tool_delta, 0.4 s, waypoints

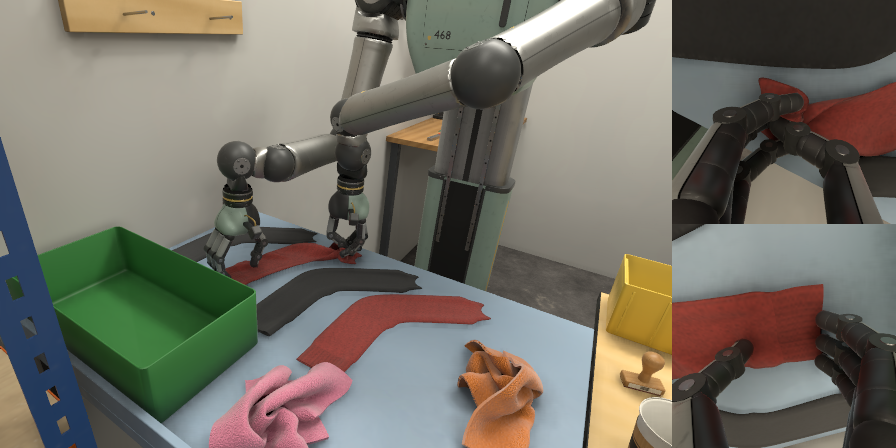R -187 483 759, -4 100 -3, -77 -5 -63, 57, tips 0 -38 145, 23 36 147, 0 37 147, -23 37 147. L 47 476 844, -1 100 0, -100 -1 -1, 0, tips 0 -3 139, 23 7 141, 0 -16 149, -23 7 141. Base. Camera 506, 2 44 90, 100 -5 0

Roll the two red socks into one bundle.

R500500504500500500501t500500500i500500500m500500500r500500500 L500500500t500486490i500501499m500526489r500501500 B500500500
